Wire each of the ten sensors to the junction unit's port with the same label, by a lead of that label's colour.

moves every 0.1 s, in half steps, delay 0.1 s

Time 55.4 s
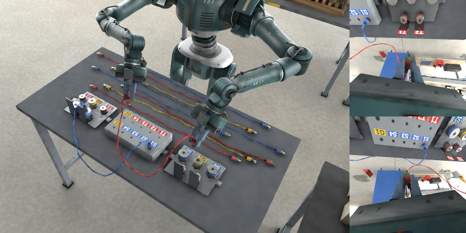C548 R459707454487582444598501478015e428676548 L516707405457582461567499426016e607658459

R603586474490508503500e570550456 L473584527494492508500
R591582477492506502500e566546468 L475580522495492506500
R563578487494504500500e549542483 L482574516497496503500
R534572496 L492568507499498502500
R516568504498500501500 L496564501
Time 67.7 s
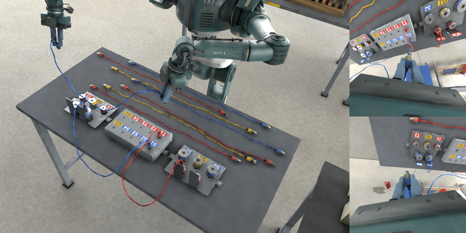C548 R373691520488593465596502473016e409653609 L486692444466593484540499409016e583644456

R479528416477534507500 L383530479489474520500e409512508
R495544428479528508500 L394544496489478520500e418518512
R520568448484520509500 L414566519491484517500
R542584465486514508500 L428582538489490514500
R555596473486508508500 L436594552489494512500
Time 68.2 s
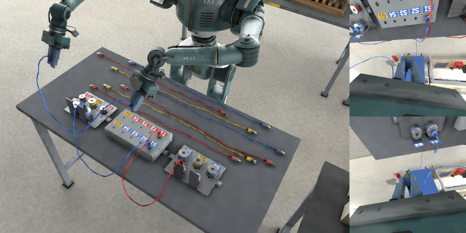C548 R372703502472584454586501449016e408657599 L459702443456584469558501419016e560648458

R555596475486506508500 L439596556491496513500
R552596478490506507500 L446594551493496511500
R546590480491506505500e502532487 L454590543492496509500e448554528
R530578487493504504500e504526486 L469582528493498506500e461546522
R513566494 L483574513497500505500e478544517
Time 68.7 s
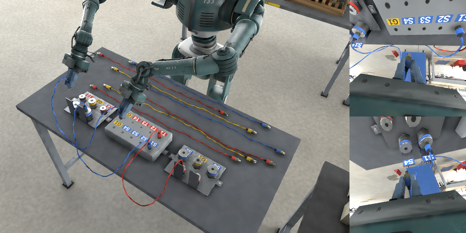C548 R385727496465577448583500444016e408666598 L445726455450577461562500421016e545662463

R503556497 L495566504e487538512
R501550498 L500560500e493536511
R499538498 L500544500
R498522499 L499528498
R498510501 L499512498
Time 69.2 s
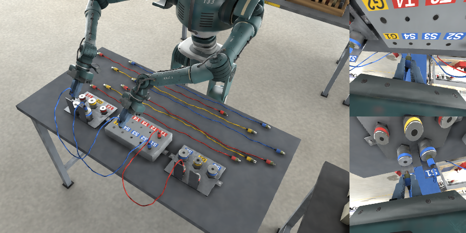C548 R386740495464577447583500444016e409672595 L443741455449576460562500421016e541672467

R500504500 L500506500
hold
R500500500
hold
hold
L502502499
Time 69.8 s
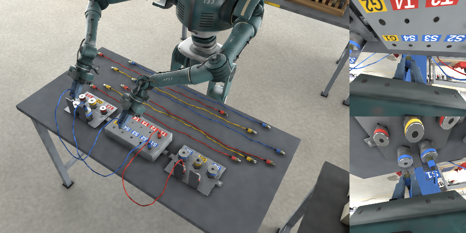C548 R386741495464577447583500444016e409673595 L443742455449576460562500421016e540673468

R500508500 L502508501
R498518499 L503516503
R499526498 L504522505
R499528498 L506526505
R499524498 L503524503
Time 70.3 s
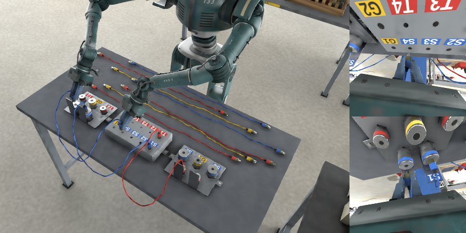C548 R386744495464577447583500444016e410674594 L444745456449576460562500421016e541675468

R500520500 L501520502
R500516500 L500516500
R500512500 L500512500
R498508501 L500510500
R498508501500500500500
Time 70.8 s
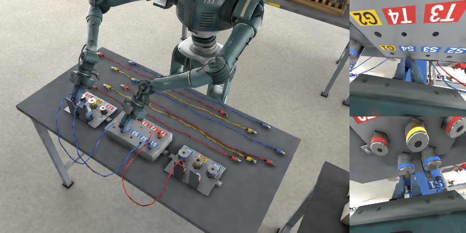C548 R386749494464577447583500444016e410676592 L444749456449576460562500421016e541678469

hold
hold
R498514501 L500514500
R498520501 L500522500
R498524501 L500526500
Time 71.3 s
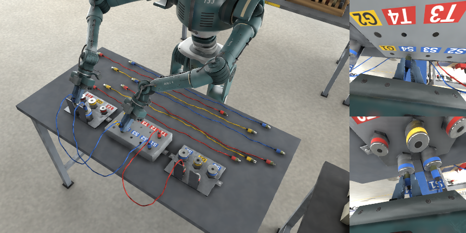C548 R386749494464576446583500444016e411677592 L444750456449576460562500421016e540678469

R498528501 L500532500
R498534501 L500536500e492510509
R498538501 L500540500
L500534500
hold
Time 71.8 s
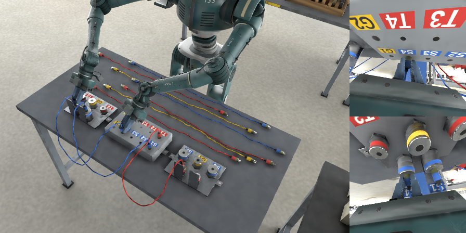C548 R386751494463575445583500444016e411678592 L444751456448575459562500421016e540679470

R498532501
hold
L500532500
R498522501 L500524500
R498512501 L500514500
R498502501 L500502500
R498494501 L500494500
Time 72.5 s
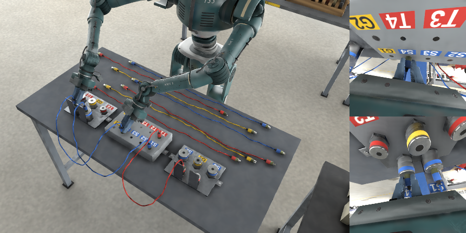C548 R386751494463575446583500444016e411678592 L444751456448575459562500421016e540679470

R498492501 L500492500
hold
hold
R499492502501500502510 L502492501498500501510
hold
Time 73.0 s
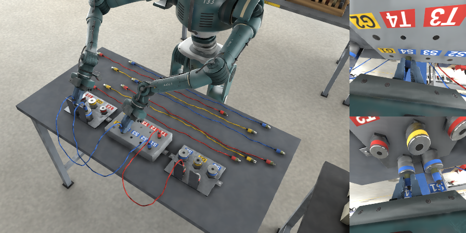C548 R386751494464577447583500444016e411677592 L444751456449577461562500421016e540679469

hold
hold
L502498501
hold
R505494503499498498500 L506496505501502498500
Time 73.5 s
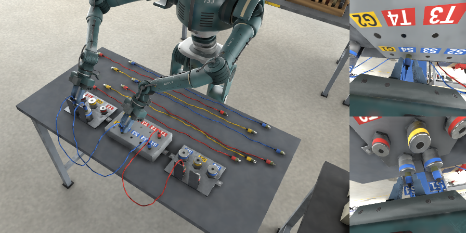C548 R386750495464577447583501444026e411677593 L444750456449576460562500421026e540678469

R510480514501496498500 L514482512503504497500
R522464531507490496500e491464532 L533464519504508493500
R533450549515484494500 L555450530509512487500e540446465
R543448560523478493500 L581448532510518478500
R549460567531470491500 L602460528512522471500
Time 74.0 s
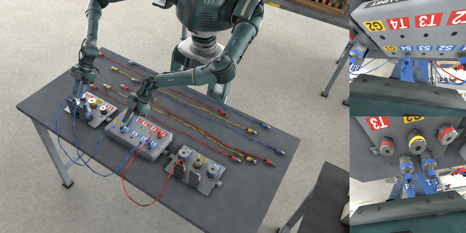C548 R390743500469580449586501450026e409671599 L451743460451580465557499418026e546672464

R554476569537466491500 L619476523513526467500
R554480569539464490500 L625480519514528464500
R552482570539462490500 L629482518514530462500e573452478
R551482573539462490500e501486510 L629482518514530462500e569454486
R551484573539462490500e501488510 L630482517513530461500
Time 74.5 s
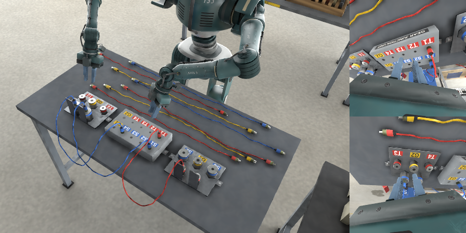C548 R403735518488594469597506478026e409663608 L480736466470594484536496407026e564658456

R551482573539464492500e500486506 L630484517513528461500
R551488574538464495500 L631488519511528461500
R554496578537464499500 L634498523509528462500
R555508580537466504500 L634508523504526463500
R558518581536468510500 L635518527499526463500
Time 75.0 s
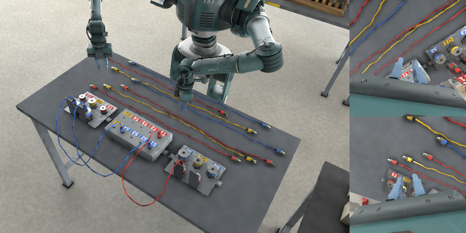C548 R416732537497600500599503512026e409660610 L514732471500600498510498401026e581650455

R558524583535468513500 L635524527495526464500e537496504
R558524583534466515500 L635526527495526464500e535504504
R558524581532466516500e498510478 L635526527495526464500e542526506
R558524581531468514500e497512468 L635524527495526464500e552548505
R557522579531468514500 L633524527495526464500
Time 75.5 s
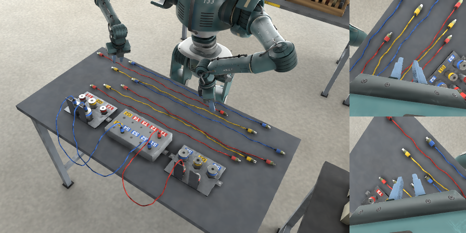C548 R431737559481594527590506543026e409662608 L548738478530595491485495401026e593652456

R557522579533468513500 L633524527495526464500e553554516
R554528576532468516500 L628526522494526464500
R549536567530468518500 L625534515492526465500e544556520
R541546554529466521500 L617546507488528466500e540562522
R532554543526468524500 L611556500486526469500e543572531
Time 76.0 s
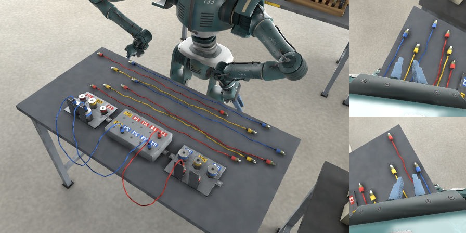C548 R445745579458580543573502568026e410673593 L582745483554580476462498408026e607665460

R522550531519472521500 L589550497486522475500e541562532
R515538521515480514500 L563536496490516480500e531548528
R508522512509488508500 L534522496495510489500e518528520
R504512505 L514510498e512514513
Le508504506
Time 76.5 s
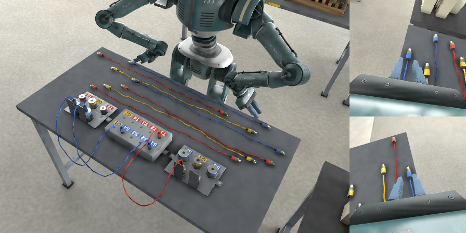C548 R451755587437564543556500583026e418690577 L603756483564565459446500416026e616678467

L500500500498500501500
hold
L500500500500500500500
hold
hold
R488508510 L511508488500502500500e515498510
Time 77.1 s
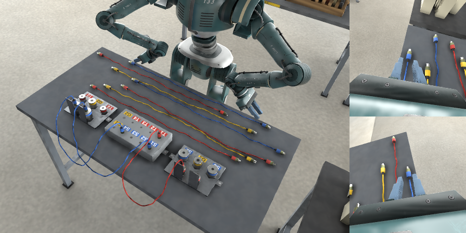C548 R451756587436564543556500583026e418690577 L603756483564564458446499416026e617679467

R475518520 L523518479e537494518
R466528527 L533524471500504500500e543492525
R464532525 L535528469500506500500e536494523
R474532518 L525530478e519500513
R486532508 L511530488
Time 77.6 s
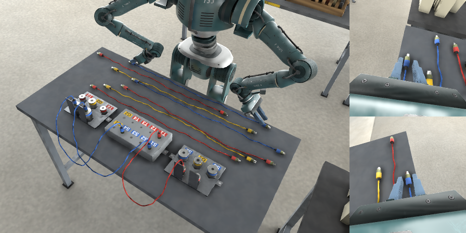C548 R444762592436564543556500583026e416688582 L610762477563564456443499418026e624678471

R495528504 L503528495
R499522502 L502522499
R500512500 L502512499
R500504500
hold
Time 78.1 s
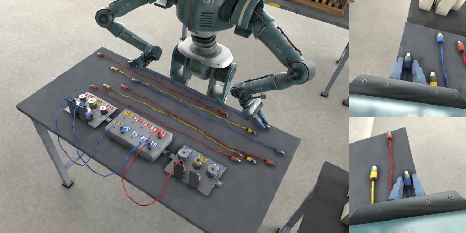C548 R443767593436564543556500583026e417690583 L610766476563564456443499418026e623680472

R500504500500502500474 L500506500502500499474
hold
hold
hold
hold
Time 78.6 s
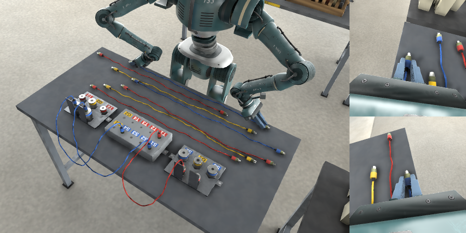C548 R443767593436563544557500582016e417690583 L610766475563564455443499418016e623680472

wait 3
R502486493496502495500 L499488504506498505500
R506466486491504490500 L493468506507494510500
R509432474487508485500 L480432502509488516500
R509410462484512480500e469420534 L468408499511484522500
R502402443479516479500 L459402481510480528500
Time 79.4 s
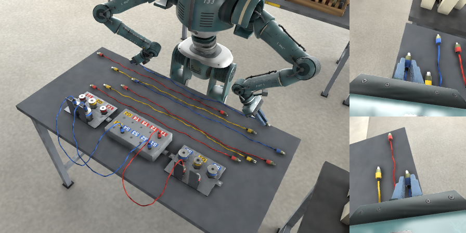C548 R444760590442570542559501581016e413684586 L608760476560570461446499416016e629674474

R493406427475520480500 L451408460510478533500
R483414413471524481500 L445414441506474534500
R475418403469526480500 L440420430505472536500
R472422400469524480500 L440424424505470536500
R472420398470524482500 L437422423505470536500
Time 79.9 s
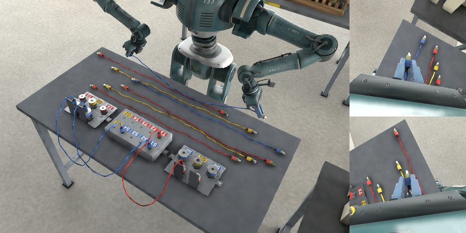C548 R442736571463587532573506568016e408663599 L595736466543587478466493406016e641660484

R472420398468526483500 L437422423504470534500
R472420398468526483500e502460508 L435422423502470535500
R472420398468526483500 L437422423503470537500
R472420398470526482500 L437422423503470537500
R472420398470524482500 L437422423505470536500
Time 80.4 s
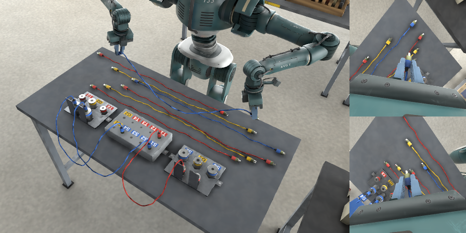C548 R434715544484598512588508547016e408652604 L579715446517598490496490401016e639657481

R471418396468524483500 L435420421503470537500
R473420395468526483500 L435422421503470537500
R475426395468526483500 L433428422502470535500
R483448388469526488500e502484451 L430448425496468530500e455484468
R491470379471528492500e505486438 L426470426493466527500e455486469
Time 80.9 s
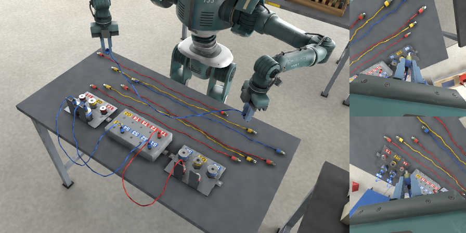C548 R428694517501599486597503524016e408648597 L562694426486599494524497403016e629654472

R502494374474530497500e509494424 L423494429488466524500e460496470
R509508370475530501500e512500415 L419510432488464522500e456502471
R513518367475530501500e519506409 L417518433485464521500e454504470
R513520367475532501500e523508410 L418518435485464521500e448506474
R519524375476530503500 L421524446487466519500e453512476
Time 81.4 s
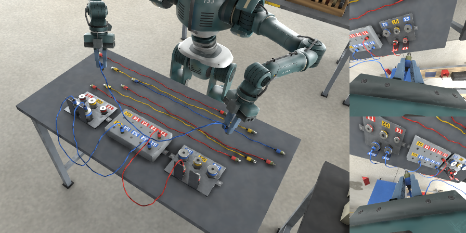C548 R428691484498593463600502497016e411646577 L541691407469593479554499416016e617653464

R529530387478526502500 L427530465487470519500e464512484
R548550409480518504500 L439546504488480514500
R567566430482512503500 L447560541489488512500
R582576444487506504500 L455570568490492509500
R590584452488504503500e539536440 L459578581490494509500
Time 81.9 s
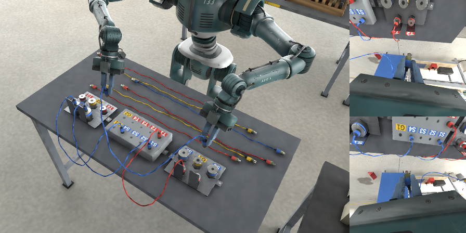C548 R438701457488585449597500477016e419651557 L524701403463585462572500430016e610656460

R591584454488504503500e546538438 L460578583490496509500e505518503
R587582455488504503500e551546441 L458576582492496509500e491532498
R580582460488504503500e555552446 L460576577494496508500e482540495
R567578465490502503500 L469576564496496507500
R544574479 L482572545497498505500
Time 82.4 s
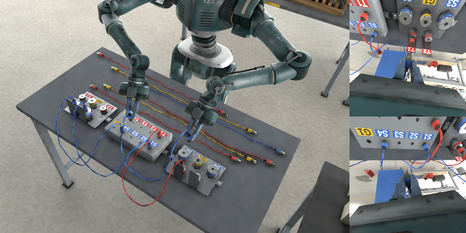C548 R460722445483579441596500473016e432663541 L513721423459579453575500434016e609664460

R521568487496500501500 L493570527
R505566496 L500566515498500501500
R501560498 L504562507
R498544499e512520497 L504546505
R500528500 L503530503
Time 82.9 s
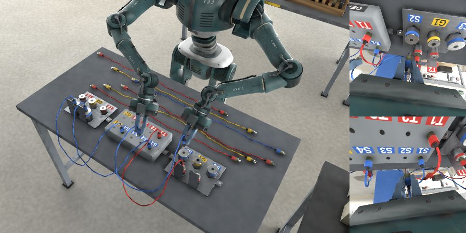C548 R466740442482577439596500472016e439674537 L511739430458577451576500435016e606674461

R500514500 L502514501
L502508499
R498500501
hold
hold
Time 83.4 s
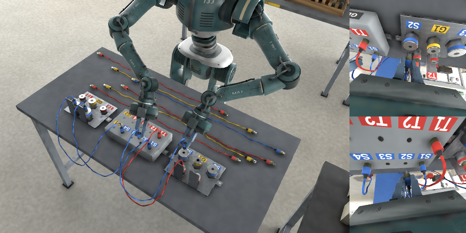C548 R466744441482577439596500472016e440676536 L511743430458577451576500435016e605676461

hold
hold
R500508500 L500508500
R502518499 L499516498
R502524501 L498524499
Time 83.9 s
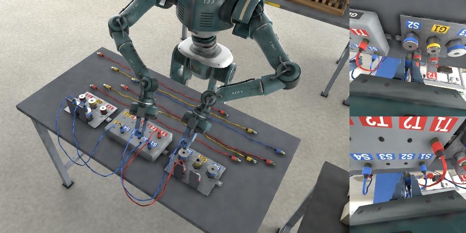C548 R466744441482577439596500472016e440676536 L511744430458577451576500435016e605676461

R502524501 L498526499
R501524502 L500524500
R500520500 L500518500e493502498
R502516499 L500516500
R500512500 L500512500
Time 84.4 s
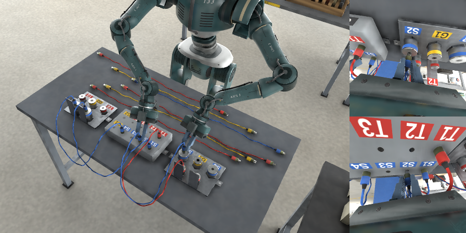C548 R466750442482577439596500472016e442680537 L511750430458577451576500435016e603678461

hold
hold
hold
R498514501 L500514500
R498520501 L500522500
R498526501 L500526500
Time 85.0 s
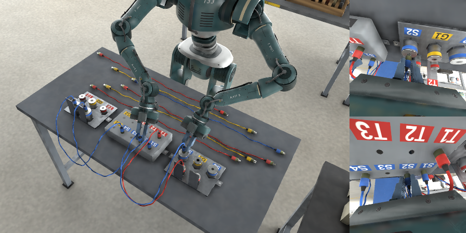C548 R467751442482576438596500472016e443681537 L511751430458576451576500435016e603679461

R498530501 L500530500
R498536501 L500536500
R498540501e513510494 L500540500
R498540501 L500540500
hold
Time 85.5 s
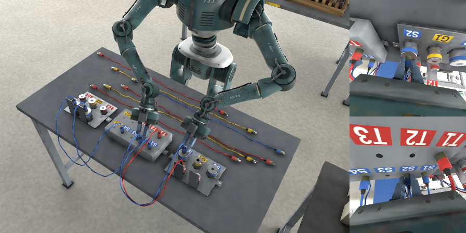C548 R467753441482575437596500472016e444682536 L511752430457575449576500435016e602680462

hold
R498522501 L500524500
R498514501 L500514500
R498504501 L500504500
R498496501 L500496500
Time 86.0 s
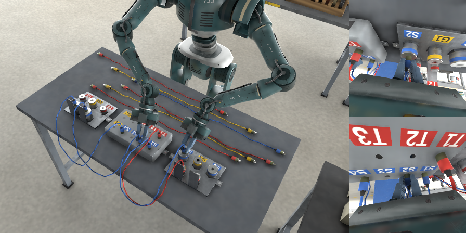C548 R467753441482576437596500473016e443682536 L511752430457575450576500435016e603680462

R498494501 L500494500
hold
hold
R499494502501500502510 L501494502500500500510
hold
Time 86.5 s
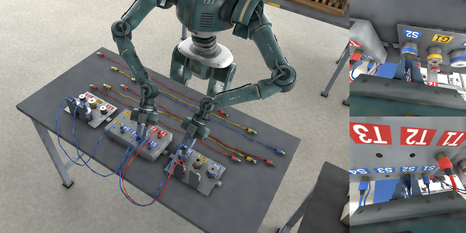C548 R467753441483577439596500473016e443681536 L511752430458577452576501435016e603679461

R501496502
hold
R504496505502500499500 L503498503
R507484517504498499500 L510484512501504498500
R509466531508494498500 L521466523506508492500
